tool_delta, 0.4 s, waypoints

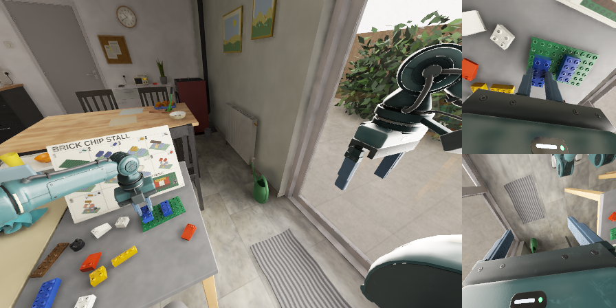R 291 226 259, 0 100 0, -95 0 -30, 110. L -315 476 365, 0 100 -1, 83 1 56, 24. Base. Camera 541, 0 54 84, 100 0 0

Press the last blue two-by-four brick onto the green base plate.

R500500500 L509503518500501500489 B500500500
